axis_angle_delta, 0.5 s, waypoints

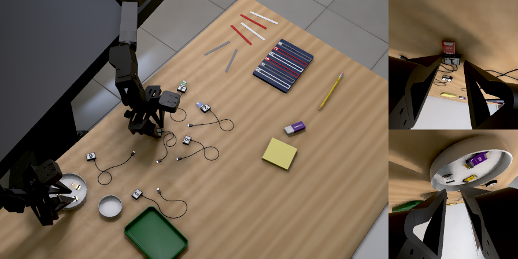R 382 -309 30, 39 64 -66, -85 52 0, 22. L 459 -15 15, 44 10 -89, -23 97 0, 35. Camera 875 -709 1279, -22 50 -84, 86 51 7

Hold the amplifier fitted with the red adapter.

right position: 0.0 0.0 0.0; rotation: -0.65 -0.21 -0.73 0.1; gripper: 2.2
left position: 0.0 0.0 0.0; rotation: 0.01 -0.21 -0.98 0.3; gripper: 2.8
